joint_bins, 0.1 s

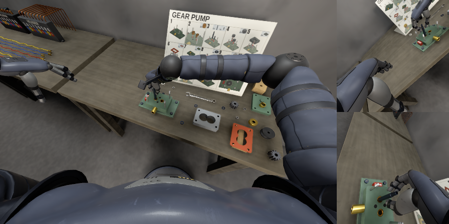R joints 86 18 -94 104 54 -62 55, 508 77 971, 3 -1 -100, 77 64 2, 17, tips 15 31 124, 23 64 125, 6 62 125, -10 42 58, -21 40 52. L joints 78 102 -64 121 106 -64 -10, 400 399 1093, 0 0 -100, -87 50 0, 96, tips 15 12 123, 21 -106 124, 4 -106 125, -13 -107 122, -28 -104 102. Torso joints 709. Base. Head 1 58. Camera 119 2 1406, 52 1 -85, 2 -100 0

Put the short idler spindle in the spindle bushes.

128 128 128 128 129 128 128 54 128 128 128 128 128 128 128 128 128 128 128 130 128 128 128 128 128 128 128 128 128 128 255 128 128 128 128 128 128 128 128 128 128 128 128 128 128 128 128 128 128 128 128 128
